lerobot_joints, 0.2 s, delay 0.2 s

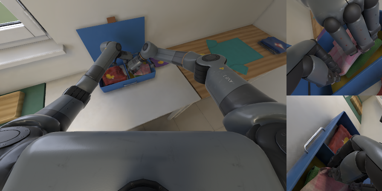R joints 70 22 -89 45 -45 49 76, 609 71 71, 23 9 -97, -35 94 0, 0, tips 15 37 123, 24 52 125, 6 52 126, -13 49 121. L joints 41 22 -25 67 60 -61 -54, 695 113 69, 20 1 -98, -34 94 -6, 0, tips 15 -37 124, 24 -51 125, 6 -52 126, -13 -49 121. Torso joints 690. Base. Head 0 63. Camera 114 0 645, 45 0 -89, 0 -100 0
{"right_j1.pos": 70.2, "right_j2.pos": 22.3, "right_j3.pos": -89.3, "right_j4.pos": 45.0, "right_j5.pos": -45.3, "right_j6.pos": 49.1, "right_j7.pos": 76.0, "right_grip.pos": 0, "right_thumb_x.pos": 15.5, "right_thumb_y.pos": 37.4, "right_thumb_z.pos": 123.5, "right_index_x.pos": 23.9, "right_index_y.pos": 52.4, "right_index_z.pos": 125.0, "right_middle_x.pos": 5.6, "right_middle_y.pos": 52.4, "right_middle_z.pos": 126.1, "right_ring_x.pos": -12.7, "right_ring_y.pos": 48.6, "right_ring_z.pos": 121.1, "left_j1.pos": 40.6, "left_j2.pos": 21.7, "left_j3.pos": -25.4, "left_j4.pos": 67.3, "left_j5.pos": 59.7, "left_j6.pos": -61.3, "left_j7.pos": -53.9, "left_grip.pos": 0, "left_thumb_x.pos": 14.8, "left_thumb_y.pos": -37.4, "left_thumb_z.pos": 124.4, "left_index_x.pos": 23.8, "left_index_y.pos": -51.4, "left_index_z.pos": 125.2, "left_middle_x.pos": 5.6, "left_middle_y.pos": -51.6, "left_middle_z.pos": 125.9, "left_ring_x.pos": -12.7, "left_ring_y.pos": -48.7, "left_ring_z.pos": 121.3, "t1.pos": 690.2, "forward.pos": 0.0, "left.pos": 0.0, "turn_left.pos": 0.0, "pan.pos": -0.1, "tilt.pos": 63.0}

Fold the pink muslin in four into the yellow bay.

{"right_j1.pos": 70.2, "right_j2.pos": 22.5, "right_j3.pos": -89.3, "right_j4.pos": 45.2, "right_j5.pos": -45.3, "right_j6.pos": 49.1, "right_j7.pos": 76.0, "right_grip.pos": 30, "right_thumb_x.pos": 16.6, "right_thumb_y.pos": 23.2, "right_thumb_z.pos": 123.4, "right_index_x.pos": 25.4, "right_index_y.pos": 69.4, "right_index_z.pos": 123.8, "right_middle_x.pos": 5.6, "right_middle_y.pos": 68.8, "right_middle_z.pos": 124.1, "right_ring_x.pos": -14.6, "right_ring_y.pos": 68.0, "right_ring_z.pos": 120.6, "left_j1.pos": 40.7, "left_j2.pos": 21.7, "left_j3.pos": -25.4, "left_j4.pos": 67.3, "left_j5.pos": 59.7, "left_j6.pos": -61.4, "left_j7.pos": -53.9, "left_grip.pos": 30, "left_thumb_x.pos": 17.3, "left_thumb_y.pos": -22.6, "left_thumb_z.pos": 122.9, "left_index_x.pos": 25.3, "left_index_y.pos": -70.7, "left_index_z.pos": 123.9, "left_middle_x.pos": 5.6, "left_middle_y.pos": -69.5, "left_middle_z.pos": 124.3, "left_ring_x.pos": -14.5, "left_ring_y.pos": -68.0, "left_ring_z.pos": 120.8, "t1.pos": 690.2, "forward.pos": 0.0, "left.pos": 0.0, "turn_left.pos": 0.0, "pan.pos": -0.1, "tilt.pos": 63.0}
